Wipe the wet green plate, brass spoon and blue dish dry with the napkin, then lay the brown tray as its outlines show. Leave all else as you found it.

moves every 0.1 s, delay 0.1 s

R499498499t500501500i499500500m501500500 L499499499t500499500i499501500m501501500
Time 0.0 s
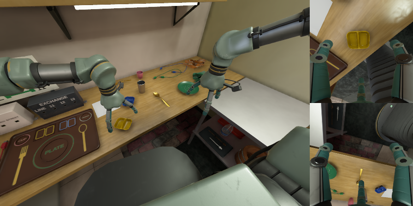C545 R560591342500600500405500470142t500418647i571541647m429541647e604498298 L457604329500600500596500529142t500582647i571459647m429459647e397535293 E483545

Rt500509500i492496500m508496500 L491501496t500491500i492505500m508505500
Rt500512500i490494500m510494500 L478503493t500488500i490506500m510506500
R500499498t500511500i491494500m509494500 L461507489t500489500i490506500m510505500
Rt500508499i491495499m509495499 L448509485t500492500i491505500m509505500
Rt500506500i491495500m509495500 L440511483t500494500i490505500m510505500
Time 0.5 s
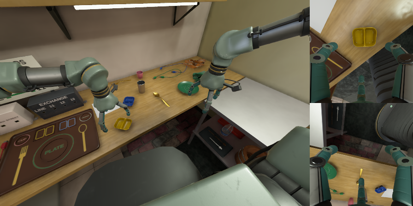C546 R560591342500600500405500470123t500430647i560535647m440535647e604498298 L447606327500600500596500530123t500570647i560465647m440465647e392536289 E483545

Rt500505500i491495500m509495500 L438511483t500495500i490505500m510506500
Rt500506500i496498500m504498500 L438511483t500495500i490505500m509506500
Rt500507500i496498500m504498500 L438512483t500493500i490506500m510506500
Rt500499500i497498500m503498500 L438512483t500492500i490506500m510506500
Rt500507501i485491499m515491499 L438512483t500492500i490506500m510506500
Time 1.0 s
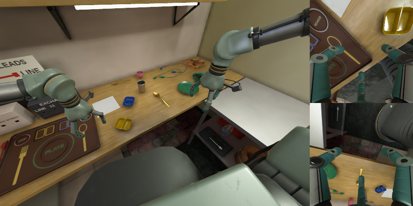C545 R560591342500600500405500470102t500440647i550529647m450529647e604499298 L417612319500600500596500529092t500559647i544474647m455474647e371540267 E483545

Rt500502500i499499500m501499500 L438511483t500492500i490506500m510506500
Ri498499500m502499500 L438511483t500492500i491505500m509505500
Rt500500499i507504500m493504500 L438511483t500491500i496503500m505502500
Ri504502500m496502500 L438512483t500489500i497502500m504502500
L439511483t500489500
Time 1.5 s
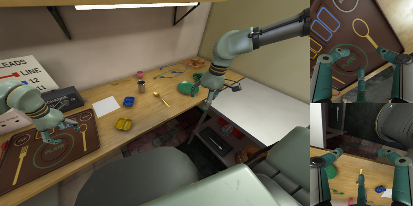C545 R560591342500600500404500470096t500442647i548528647m452528647e604499298 L388618312500600500596500529067t500546647i534480647m466480647e361544248 E483545

L439511484t500495499i490506498m510506498
L447510485t500497500i499501500m501500500
R500499499 L457508488t500498500
L473504492
hold
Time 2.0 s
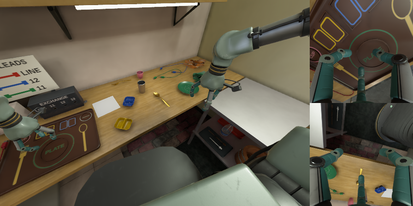C545 R560591342500600500404500470098t500443646i549528647m451528647e604499298 L365623306500600500596500529058t500538647i532482647m469481647e358548238 E483545

Li501499500
L501499499m499500500
hold
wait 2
R501498499 L501498499
R501498498 L501497499
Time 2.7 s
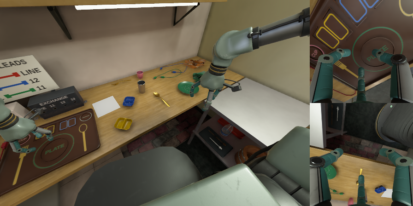C545 R560591342500600500405500470098t500443646i549528647m451528647e604499298 L364623306500600500596500529060t500538647i533481647m467481647e358548237 E483545

R501498498
R501498498
L501498499
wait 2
B501499500
B506492498
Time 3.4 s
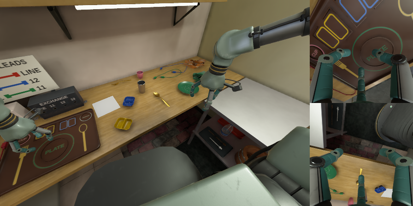C545 R560590342500600500404500470098t500443646i549528647m451528647e604498298 L365623306500600500596500529060t500538647i533481647m467481647e358548237 E483545

B515480495
B524468493
B530460491
B533456490
B532457490
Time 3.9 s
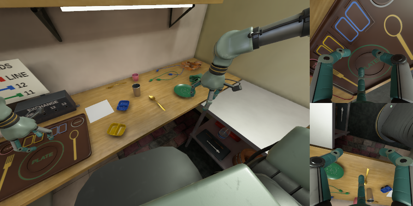C545 R561591343500600500404500470098t500443646i549528647m451528647e607499301 L365623307500600500596500529060t500538647i533481647m467481647e360548242 E483546

B527464492
B519475494
B510487497
B506492498
B511487496
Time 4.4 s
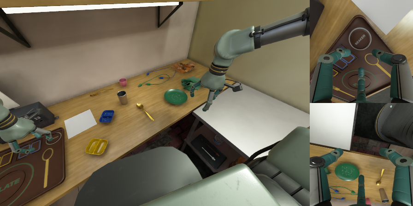C546 R559591341499600499405499470098t500443646i549528647m451528647e603498295 L364622305499600500596501529060t500538647i533481647m467481647e356548234 E483545

B521475493
B530464491
B535457490
B535457489
B530462491
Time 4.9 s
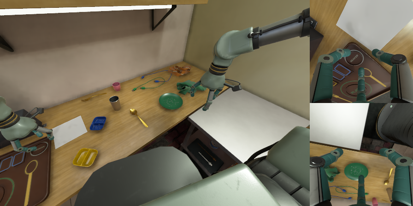C545 R561591343500600500404500470098t500443646i549528647m451528647e606499299 L365623307500600500596500529060t500538647i533481647m467481647e359548239 E483546

B522472493
B512485496
hold
hold
hold
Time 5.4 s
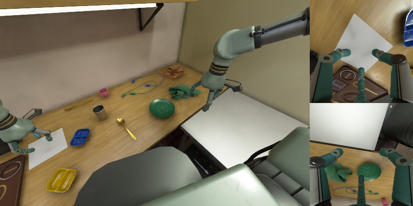C546 R559590341500600500405500470098t500443646i549528647m451528647e604498296 L364622305500600500596500529060t500538647i533481647m467481647e357548235 E483545

hold
hold
hold
hold
hold
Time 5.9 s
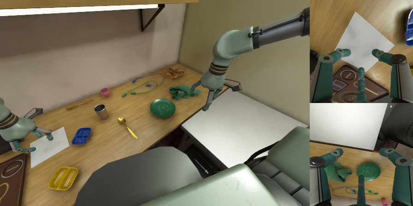C546 R560591342500600500404500470098t500443646i549528647m451528647e604498297 L364622306500600500596500529060t500538647i533481647m467481647e358548237 E483545

hold
hold
hold
hold
E506502
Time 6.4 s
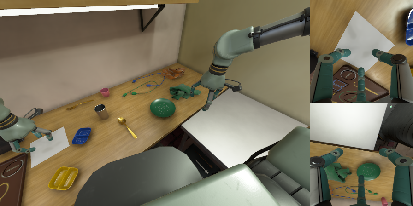C545 R560590342500600500404500470098t500443646i549528647m451528647e604498298 L365623306500600500596500529060t500538647i533481647m467481647e358548237 E483545

E522508
E536513
E537513
hold
hold
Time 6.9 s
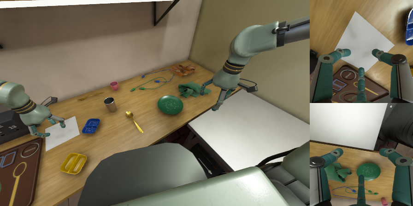C548 R574590334500600500401500483098t500443646i549528647m451528647e612498284 L375622323500600500599500517060t500538647i533481647m467481647e360547256 E490548

hold
hold
hold
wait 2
L501509499
L502518499
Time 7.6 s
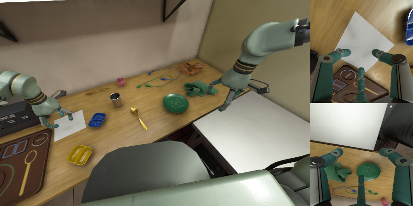C549 R576589332500600500401500485098t500443646i549528647m451528647e613497281 L378622326500600500599500514060t500538647i533481647m467481647e361547260 E491549

L502523499
L502520499
L501512499
hold
hold
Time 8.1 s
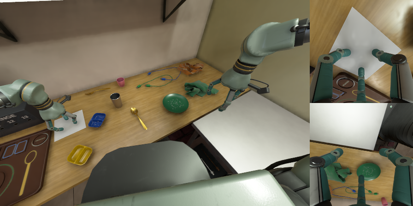C549 R576589332500600500401500485098t500443646i549528647m451528647e613497281 L378630326500600500599500514060t500538647i533481647m467481647e361551261 E491549

hold
L501500499
L501501499
L500503499
L500503499
L500504499
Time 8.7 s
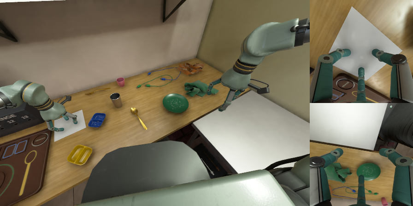C549 R576589332500600500401500485098t500443646i549528647m451528647e613497281 L378631326500600500599500514059t500538647i533481647m467481647e361551261 E491549

L500498499
L500498499
hold
hold
hold
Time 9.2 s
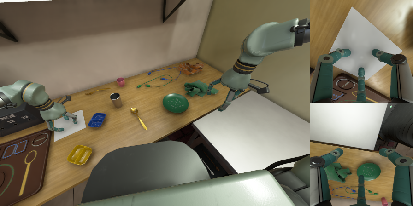C549 R576589332500600500401500486098t500443646i549528647m451528647e613497281 L378631326500600500599500514060t500538647i533481647m467481647e361551261 E491549

hold
L501499499
L501501499
L501502499
L501502499
Lt500494500i495503500m505503500
L500502499t500488500i490506500m510506500
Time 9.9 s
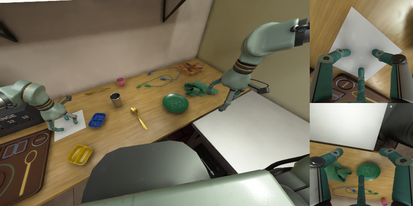C549 R576589332500600500401500485098t500443646i549528647m451528647e613497281 L378631327500600500599500514060t500538647i533481647m467481647e361551262 E491549

Lt500488500i490507500
Lt500487500i490506500m510506500
Lt500487500i489506500m510506500
Lt500492500i490506500m510506500
Lt500494500i495503500m504503500
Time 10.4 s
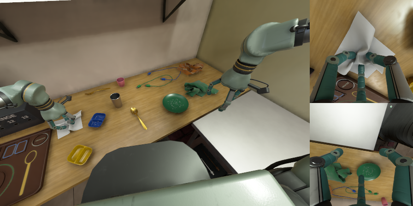C549 R576589332500600500401500486098t500443646i549528647m451528647e613498281 L378631327500600500599500514026t500519647i519489647m480488647e361551262 E491549

Li496503500m504503500
Lt500497499i497502499m503502499
Lt500493497i492505496m508505496
Lt500490495i487507493m513507493
Lt500491496m512507494
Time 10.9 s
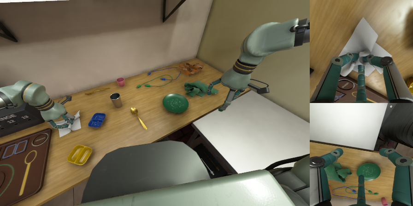C549 R576589332500600500401500485098t500443646i549528647m451528647e613497281 L378632327500600500599500514004t500510644i509495644m491495643e361551261 E491549

L500500499
L500501499
Lt500494498i492505496
hold
hold
Lt500494497i491505495
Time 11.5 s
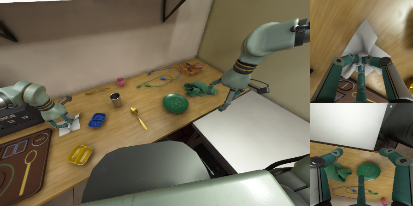C549 R576589332500600500401500485098t500443646i549528647m451528647e613497281 L378632327500600500599500514003t500509644i508495644m492495643e361551262 E491549

Lm508505496
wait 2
Lt500493497
R501499500501501500500
R502500501501502501500
R504501502502504501500
R505502503504507502500 Li491506495
R507503505505510502500
R509504506506512503500
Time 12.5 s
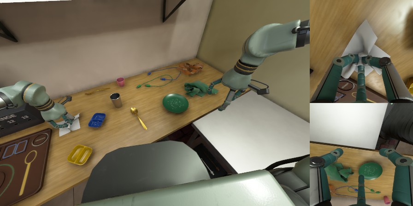C549 R577590333499600502400499490098t500443646i549528647m451528647e614498280 L378632327500600500599500514002t500509644i508495644m492495644e361551262 E491549

R511505508507514504500 Lm508505495
R512506508508515506500
R512508509509517507500e519516488
R512508510510519509500
R512510511510521510500
